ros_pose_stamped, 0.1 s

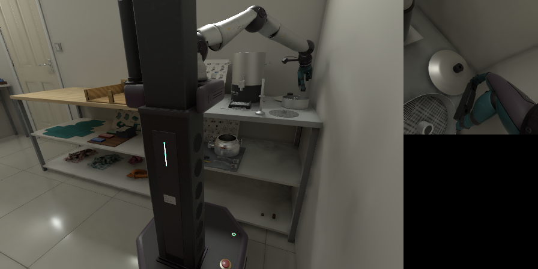R 691 -432 886, 0 -21 -98, 100 2 0, 96, tips 15 -9 124, 24 103 125, 7 102 125, -10 43 56, -22 42 51. Base. Camera -593 -298 1044, 86 35 -37, 37 -93 -2
pose: {position: {x: 0.6915, y: -0.4318, z: 0.8861}, orientation: {x: 0.697, y: 0.709, z: -0.074, w: 0.074}}
gripper: {position: 0.0960}
thumb: {thumb_x: 0.0154, thumb_y: -0.0089, thumb_z: 0.1238}
index: {index_x: 0.0237, index_y: 0.1033, index_z: 0.1248}
middle: {middle_x: 0.0067, middle_y: 0.1020, middle_z: 0.1251}
ring: {ring_x: -0.0097, ring_y: 0.0430, ring_z: 0.0559}
little: {little_x: -0.0219, little_y: 0.0416, little_z: 0.0511}
base: {forward: 0.0000, left: 0.0000, turn_left: 0.000}

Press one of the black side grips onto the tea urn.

pose: {position: {x: 0.6935, y: -0.4108, z: 0.9179}, orientation: {x: 0.697, y: 0.709, z: -0.075, w: 0.074}}
gripper: {position: 0.0820}
thumb: {thumb_x: 0.0158, thumb_y: 0.0167, thumb_z: 0.1271}
index: {index_x: 0.0234, index_y: 0.0898, index_z: 0.1279}
middle: {middle_x: 0.0065, middle_y: 0.0903, middle_z: 0.1253}
ring: {ring_x: -0.0098, ring_y: 0.0423, ring_z: 0.0561}
little: {little_x: -0.0213, little_y: 0.0407, little_z: 0.0519}
base: {forward: 0.0001, left: -0.0001, turn_left: 0.000}
